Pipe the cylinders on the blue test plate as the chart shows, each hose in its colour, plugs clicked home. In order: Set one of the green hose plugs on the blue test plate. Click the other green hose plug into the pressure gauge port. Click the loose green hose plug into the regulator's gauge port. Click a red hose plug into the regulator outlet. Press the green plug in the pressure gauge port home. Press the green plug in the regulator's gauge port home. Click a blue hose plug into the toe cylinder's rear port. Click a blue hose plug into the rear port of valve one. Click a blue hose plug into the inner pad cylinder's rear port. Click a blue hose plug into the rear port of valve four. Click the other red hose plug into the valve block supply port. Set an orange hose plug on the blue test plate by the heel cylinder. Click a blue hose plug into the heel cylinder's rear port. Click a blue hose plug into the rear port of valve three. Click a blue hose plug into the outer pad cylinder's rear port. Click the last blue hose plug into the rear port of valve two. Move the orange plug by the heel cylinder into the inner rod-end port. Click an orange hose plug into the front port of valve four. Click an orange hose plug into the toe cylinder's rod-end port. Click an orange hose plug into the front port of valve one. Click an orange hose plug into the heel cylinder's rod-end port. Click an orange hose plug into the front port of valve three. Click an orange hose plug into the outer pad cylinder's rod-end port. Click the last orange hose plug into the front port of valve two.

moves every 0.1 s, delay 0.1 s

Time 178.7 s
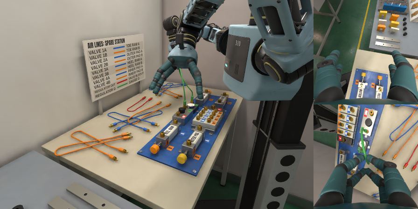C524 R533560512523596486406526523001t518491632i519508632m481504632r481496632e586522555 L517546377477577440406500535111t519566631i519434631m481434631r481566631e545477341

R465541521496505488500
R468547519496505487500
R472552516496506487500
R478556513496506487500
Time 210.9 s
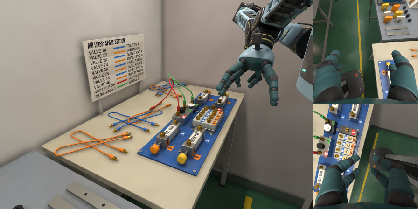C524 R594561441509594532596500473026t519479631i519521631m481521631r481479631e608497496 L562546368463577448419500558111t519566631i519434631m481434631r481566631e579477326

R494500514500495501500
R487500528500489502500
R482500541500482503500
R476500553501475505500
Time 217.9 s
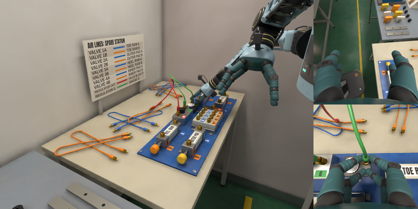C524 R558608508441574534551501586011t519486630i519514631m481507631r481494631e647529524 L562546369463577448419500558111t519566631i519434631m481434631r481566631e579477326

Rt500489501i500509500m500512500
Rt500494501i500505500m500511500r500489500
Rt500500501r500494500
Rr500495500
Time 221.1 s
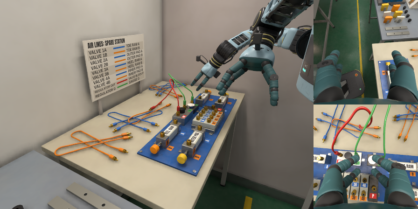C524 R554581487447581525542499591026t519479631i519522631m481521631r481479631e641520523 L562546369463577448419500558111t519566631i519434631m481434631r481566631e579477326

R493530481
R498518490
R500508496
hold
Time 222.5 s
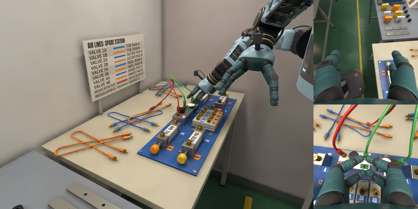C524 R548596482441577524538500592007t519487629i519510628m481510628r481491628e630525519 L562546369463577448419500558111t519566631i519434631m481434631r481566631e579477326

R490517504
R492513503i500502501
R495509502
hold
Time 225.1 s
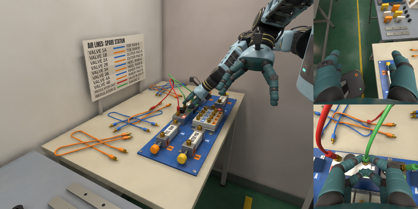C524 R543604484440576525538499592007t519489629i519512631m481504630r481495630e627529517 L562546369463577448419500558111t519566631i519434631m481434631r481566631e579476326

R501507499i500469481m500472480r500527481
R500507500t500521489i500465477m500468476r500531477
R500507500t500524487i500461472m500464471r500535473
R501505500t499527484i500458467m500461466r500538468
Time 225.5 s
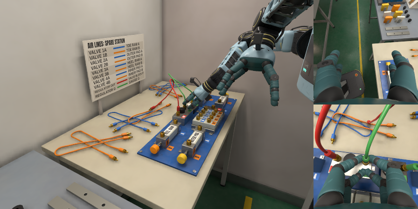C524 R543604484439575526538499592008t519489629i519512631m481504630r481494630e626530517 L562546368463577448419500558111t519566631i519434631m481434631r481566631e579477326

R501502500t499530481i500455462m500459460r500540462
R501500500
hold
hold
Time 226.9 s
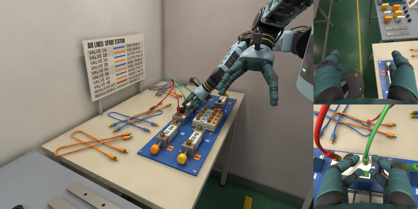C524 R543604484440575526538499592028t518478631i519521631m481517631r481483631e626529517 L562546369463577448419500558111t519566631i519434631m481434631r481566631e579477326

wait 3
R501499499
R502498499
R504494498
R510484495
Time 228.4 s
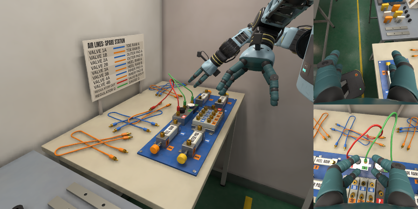C524 R550569481439575526538499592027t518479631i519522631m481521631r481480631e636517521 L562546369463577448419500558111t519566631i519434631m481434631r481566631e579477326

R501460498
R501477499
hold
hold
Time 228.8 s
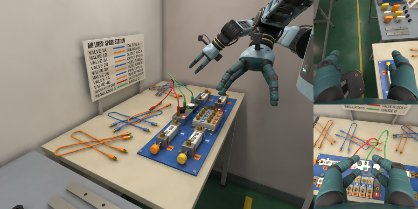C524 R550554481440575525538499593027t518479631i519522631m481521631r481480631e637512521 L562546369463577448419500558111t519566631i519434631m481434631r481566631e579477326

hold
hold
hold
B502495502
B507486507
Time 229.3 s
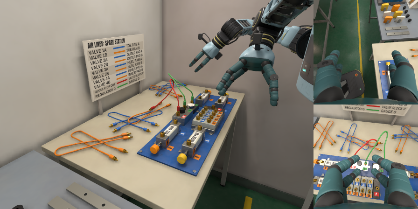C524 R550553481440575526538499592027t518479631i519522631m481521631r481480631e637512521 L562546369463577448419500558111t519566631i519434631m481434631r481566631e579477326

B512476512
B517467516
B521459520
B525452523
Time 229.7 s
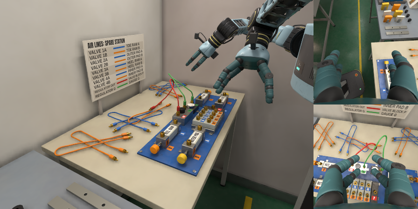C524 R545552487439575524535499594027t518479631i519522631m481521631r481480631e631512530 L561546375464577447417500555111t519566631i519434631m481434631r481566631e579477334

B528447526
B530443528
B531440529
B532440529
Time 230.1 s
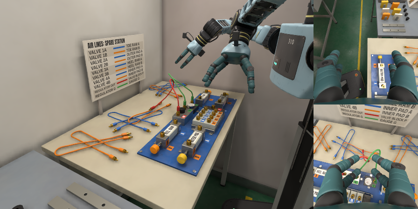C524 R532553503437575519528499596027t518479631i519522631m481521631r481480631e615512552 L557546392468577444413500549111t519566631i519434631m481434631r481566631e578477352

B531441529
B529444527
B527449525
B524455522
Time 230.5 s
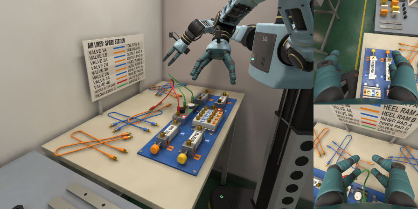C524 R517553520436576513520499598027t518479631i519522631m481521631r481480631e595512575 L550546412473576441409500541111t519566631i519434631m481434631r481566631e576477373

B520462519
B515470515
B510480510
B505489505
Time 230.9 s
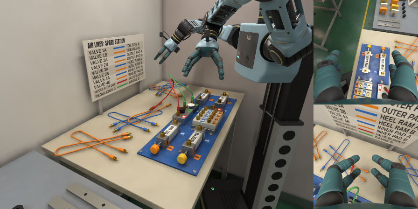C524 R505553530435576510514499599027t518479631i519522631m481521631r481480631e581512590 L545546425477576440407500536111t519566631i519434631m481434631r481566631e573477387

hold
hold
hold
hold
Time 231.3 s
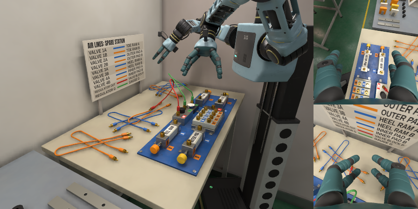C524 R504552531435575509513499599027t518479631i519522631m481521631r481480631e578512592 L545546426477577440406500535111t519566631i519434631m481434631r481566631e573477389

hold
hold
hold
hold
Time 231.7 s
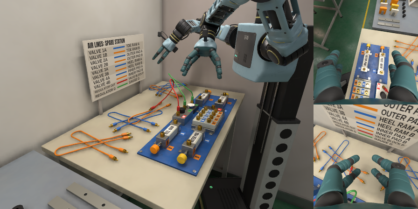C524 R504553532435576509513499599027t518479631i519522631m481521631r481480631e579512592 L545546426477577440406500535111t519566631i519434631m481434631r481566631e572477389

hold
hold
hold
hold
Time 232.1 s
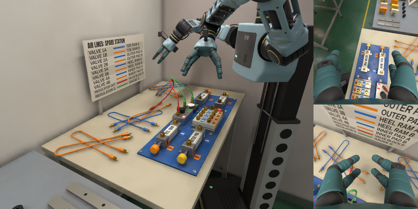C524 R504553531435575509513499599027t518479631i519522631m481521631r481480631e579512592 L545546426477577440406500535111t519566631i519434631m481434631r481566631e572477389

R500499500499501500500
R498499501495504498500e498504499
R494499504491509496500e496508499
R491499507485515493500e494515499
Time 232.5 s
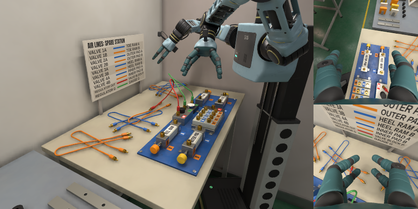C524 R504553532435576509514501599027t518479631i519522631m481521631r481480631e579512592 L545546426477577440406500535111t519566631i519434631m481434631r481566631e572477389

R487499511479520490500e494521500
R486501515473525487500e495525500
R486503521468529484500e497529501
R488505526464532481500e499534500 Le500501499
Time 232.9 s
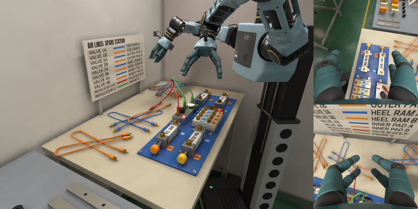C524 R500553535445584504535519592027t518479631i519522631m481521631r481480631e577518592 L545546426477577440406500535111t519566631i519434631m481434631r481566631e572477389

R491507533461535477500e502536501
R495510539458537475500e505538501
R499512544456538473500e508538501
R504514549455537473500e514538502
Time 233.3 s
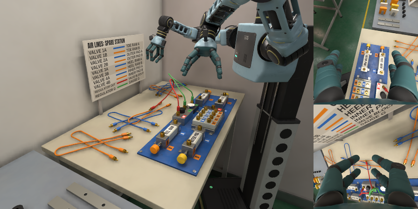C524 R496555544465592482572538557027t518479631i519522631m481521631r481480631e577529592 L545546426477577440406500535111t519566631i519434631m481434631r481566631e573477389

R509515552456536474500e517535503
R513515554459533476500e519531503
R516513553463530479500e519528502
R517511549467526482500e518522502
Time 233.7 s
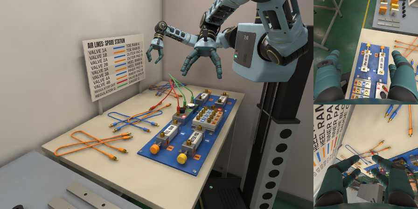C524 R498560560478583448596528503027t518479631i519522631m481521631r481480631e583541594 L545546426477577440406500535111t519566631i519434631m481434631r481566631e573477389

R517509541473521485500e515517501
R514507532479516489500e512512501
R511505521487510493500e507508500
R506502511493505496500
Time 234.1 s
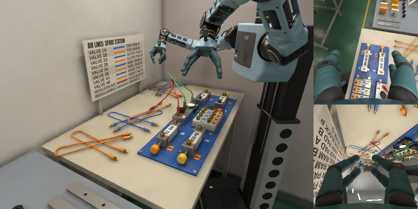C524 R503563575475565428596505471027t518479631i519522631m481521631r481480631e589547594 L545546426477577440406500535111t519566631i519434631m481434631r481566631e573477389

hold
hold
hold
hold
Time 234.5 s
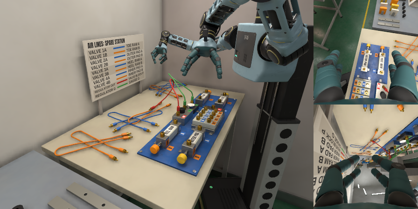C524 R505564578474561425594500467027t518479631i519522631m481521631r481480631e589548594 L545546426477577440406500535111t519566631i519434631m481434631r481566631e572477389

R502506499
R502514499
R502530498
R501545498
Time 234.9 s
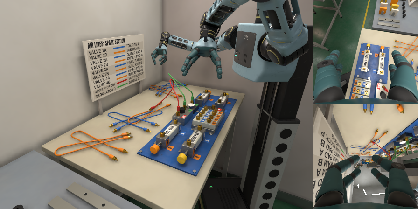C524 R505566578474561425594500467027t518479631i519522631m481521631r481480631e590549594 L545546426477577440406500535111t519566631i519434631m481434631r481566631e572477389

R501562499
R501572499501501501500
R502573499
R502566499
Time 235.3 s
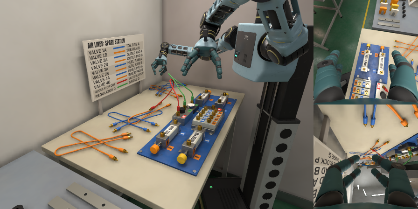C524 R505587578474561425594500467027t518479631i519522631m481521631r481480631e591554592 L545546426477577440406500535111t519566631i519434631m481434631r481566631e572477389

R502550499
R501533498
R501518498
hold
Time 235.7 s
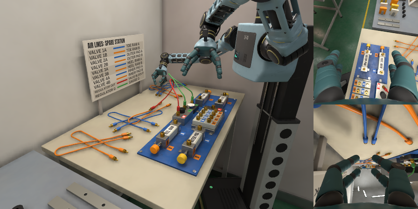C524 R505603578473561426594500467027t518479631i519522631m481521631r481480631e590559589 L545546426477577440406500535111t519566631i519434631m481434631r481566631e573477389

hold
hold
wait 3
R501501498t500503499i500495499m500496499r500503499
R500504496t500511496i500482493m500483494r500516494
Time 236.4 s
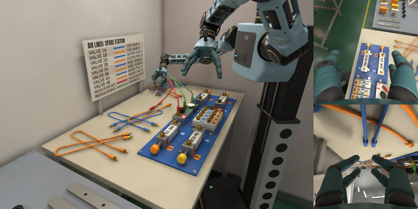C524 R505604578473562426594501466027t518479631i519522631m481521631r481480631e589560588 L545546426477577440406500535111t519566631i519434631m481434631r481566631e572477389

R498511492t500505499i500492498m500493498r500507498
R496517488t500512496i500481492m500481492r500519493
R495523487t500495502i500508503m500507503r500493503
R496527487
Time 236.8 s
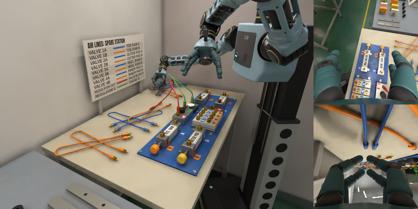C524 R504608575473561426594500466002t518489628i519507626m481507626r481493626e588561587 L545546426477577440406500535111t519566631i519434631m481434631r481566631e572477389

R498524491t500492503
R499519494r500494502
R500512497m500503501
R501508498
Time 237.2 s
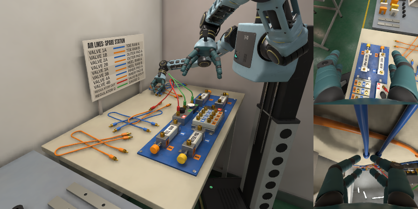C524 R502616573473561426594500466020t518481631i519518630m481517631r481483630e585563584 L545546426477577440406500535111t519566631i519434631m481434631r481566631e572477389

hold
hold
hold
Ri500501501
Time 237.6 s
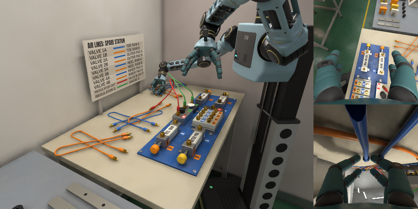C524 R502618573473562426594501466021t518481631i519518631m481518631r481482631e585564583 L545546426477577440406500535111t519566631i519434631m481434631r481566631e572477389

hold
hold
R502498499t500505500i500496500m500495500r500504500
R502497498i500495500
Ri500495500m500495500
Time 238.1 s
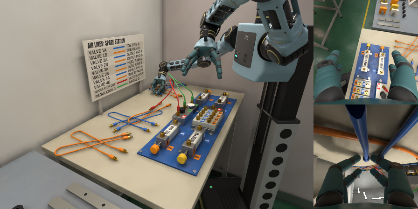C524 R502618573473562426594500466020t518482631i519518631m481518631r481482631e585564583 L545546426477577440406500535111t519566631i519434631m481434631r481566631e572477389

R502498499t500505500i500495500m500495500r500504500
Rt501500500i500500499m500495500r500504500
Ri500500499m500495500
Rt500499500m500495500r500504501
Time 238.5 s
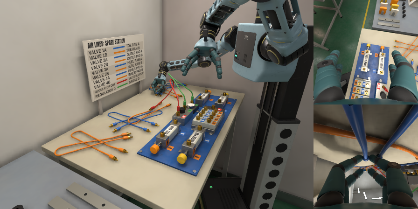C524 R503617573473562426594501466012t519486631i519515632m481512631r481487631e585564583 L545546426477577440406500535111t519566631i519434631m481434631r481566631e572477389

Rm500495500r500504501
Ri500501500m500495500r500504500
Rm500495500r500506500
R501496499m500495500r500506500
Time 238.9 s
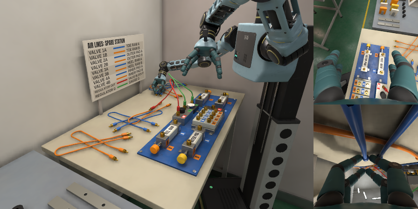C524 R503617573473562426594501466014t519485631i519515631m481506631r481491632e585564583 L545546426477577440406500535111t519566631i519434631m481434631r481566631e572477389

R501491499m500494499
R502475499r500508499
R502457499t500514494i500481492m500479488r500522488
R503433501t500506499i500496500m500495498r500507498e513486517
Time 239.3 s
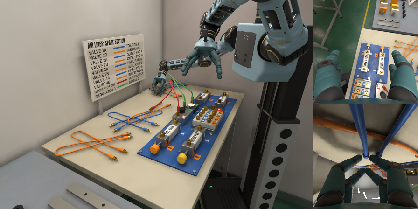C524 R503615573473562426594501466015t519485631i519516631m481505633r481493633e587563584 L545546426477577440406500535111t519566631i519434631m481434631r481566631e572477389

R504415502t500504500i500497501
R505404502500499499500t500500502i500502503m500499498r500502498
R506400502502498498500t500502502i500499502
R506401500510494496500t500503501i500496501
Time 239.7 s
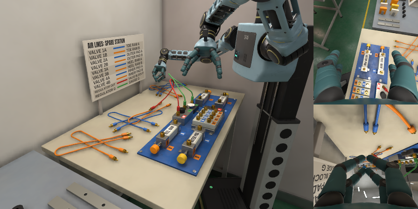C524 R503590573473562427594501466002t519492630i519510630m481506633r481493633e591557591 L545546426477577440406500535111t519566631i519434631m481434631r481566631e572477389

R505403499519490494500t500503500i500496500m500497499
R505407496527486493500t500506497i500492496m500489495r500511495
R505411495531485493500t500518489i500473483m500471482r500529481e455442492
R505419494532485494500t500522486i500468477m500466475r500535475e463434491
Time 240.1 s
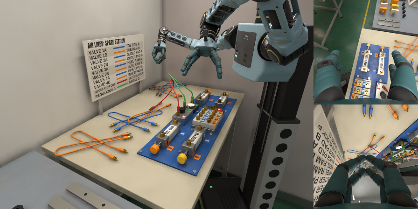C524 R505559574483575437597500475000t519494631i519507631m481506632r481494632e584544594 L545546426477576440406500535111t519566631i519434631m481434631r481566631e572477389

R506427494532486495500t500515492i500477486m500475484r500526484e476423492 Le500500500
R507433494531486497500t500508496i500486493m500484491r500516491e488416490
R508434495532486499500t500501500i500497498m500495497r500506497e497411485
R509433495534486500500t500499500i500499499m500497498r500504498e502411477
